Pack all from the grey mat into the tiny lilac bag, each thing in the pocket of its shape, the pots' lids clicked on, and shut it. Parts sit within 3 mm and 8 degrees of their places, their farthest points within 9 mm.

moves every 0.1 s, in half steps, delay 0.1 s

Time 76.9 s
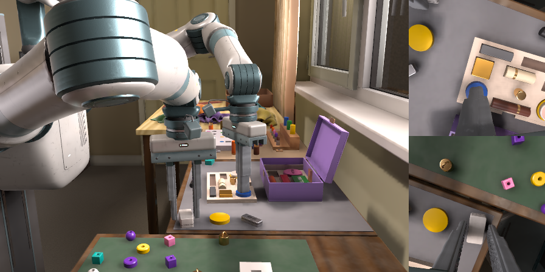C514 R491588424500600500401500487035e476502343 L526587454500600499461501592000e507490532

hold
R500498500500500500484
hold
hold
R502500501
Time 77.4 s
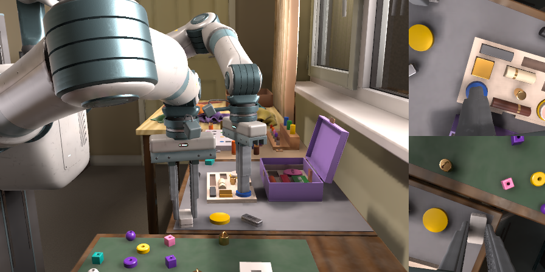C514 R491588423501600500401501487026e476502342 L526587454500600499461501592000e507491532

L497538503
L497524503
L497506503e498498494
L497484503
L492466509502504499500
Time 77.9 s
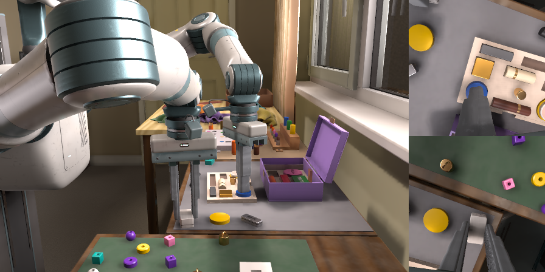C514 R492588423500600500401500487026e475502342 L526587454500600500461500592000e506490532

L479462521500514500500
R499496504 L462470539499526498540
R506486513500502500500 L439488560500536500500
R521470527500504500500 L423496578500540500540e489480574
R539448547500506500500 L412500587500542500535e486480584
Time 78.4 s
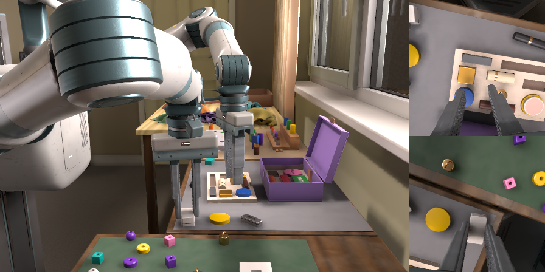C514 R493586425500600500401500488026e476501344 L517582462500600500478500598049e504485542

R555434565498506501500 L409502592500542500540e482484585
R567434578500506500500e547454580 L408512590501542502525e485494582
R573446582500506500500e549460586 L415520584501542502500
R575464584500506500500 L432524566501538502500
R574482584499508498500 L451522546501532502500
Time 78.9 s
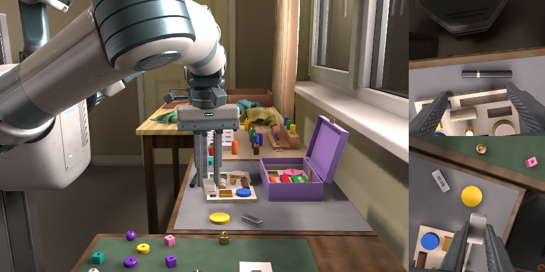C514 R507574440499600500400499492026e486492360 L499584481501600499509501600100e500482559

R574494584 L472514525502520501500
R574500584501506498500 L489506512
R575500584501506498500
R575500584501508498500e544508589
R574500584501508498500e540510592
